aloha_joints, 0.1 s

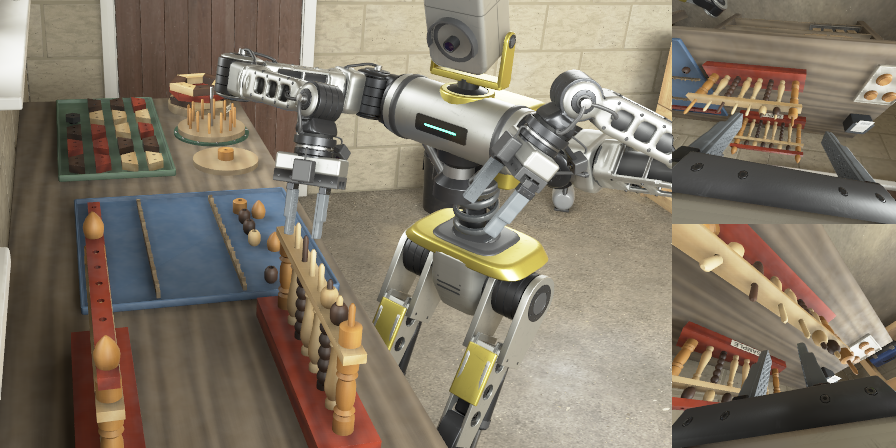R joints 101 23 -85 102 86 -82 58, 461 0 288, 32 19 -93, -40 92 5, 37. L joints -17 100 52 122 117 -81 3, 367 274 395, 41 -34 -85, 64 77 0, 110. Torso joints 395. Base. Camera 1392 913 918, -67 -61 -43, -69 72 6
[-0.289, 1.748, 0.905, 2.123, 2.034, -1.416, 0.061, 1.00, 1.768, 0.396, -1.491, 1.778, 1.492, -1.431, 1.004, 0.34, 0.395, 0.000, 0.000, 0.000]

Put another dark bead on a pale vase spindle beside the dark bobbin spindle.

[-0.289, 1.749, 0.904, 2.124, 2.033, -1.416, 0.062, 1.00, 1.751, 0.629, -1.436, 1.935, 1.563, -1.446, 0.890, 0.34, 0.395, 0.000, 0.000, 0.000]
